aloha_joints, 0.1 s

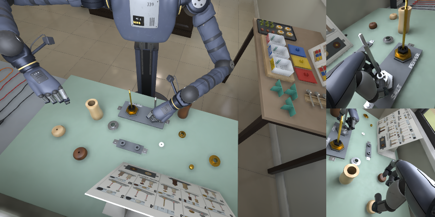R joints 91 80 -95 113 101 -51 -21, 471 -303 192, 0 0 -100, 65 76 0, 29, tips 16 16 107, 16 78 107, 6 43 74, -10 40 66, -21 39 59. L joints 31 37 -47 105 72 -63 0, 438 60 46, -32 -26 -91, -64 77 0, 10, tips 18 -28 106, 18 -62 108, 6 -44 65, -10 -42 58, -22 -41 53. Torso joints 769. Base. Camera 847 41 711, -55 8 -83, 1 100 9
[0.538, 0.653, -0.815, 1.839, 1.258, -1.093, 0.005, 0.10, 0.018, -0.028, 0.106, 0.018, -0.062, 0.108, 0.006, -0.044, 0.065, -0.010, -0.042, 0.058, -0.022, -0.041, 0.053, 1.590, 1.396, -1.664, 1.981, 1.767, -0.889, -0.369, 0.31, 0.016, 0.016, 0.107, 0.016, 0.078, 0.107, 0.006, 0.043, 0.074, -0.010, 0.040, 0.066, -0.021, 0.039, 0.059, 0.769, 0.000, 0.000, 0.000]

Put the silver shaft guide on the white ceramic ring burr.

[0.539, 0.655, -0.814, 1.840, 1.260, -1.095, 0.005, 0.20, 0.017, -0.022, 0.107, 0.017, -0.069, 0.108, 0.006, -0.044, 0.071, -0.010, -0.040, 0.061, -0.021, -0.039, 0.056, 1.590, 1.396, -1.664, 1.981, 1.767, -0.889, -0.369, 0.31, 0.015, 0.016, 0.107, 0.016, 0.078, 0.107, 0.006, 0.043, 0.074, -0.010, 0.040, 0.066, -0.021, 0.039, 0.059, 0.769, 0.000, 0.000, 0.000]
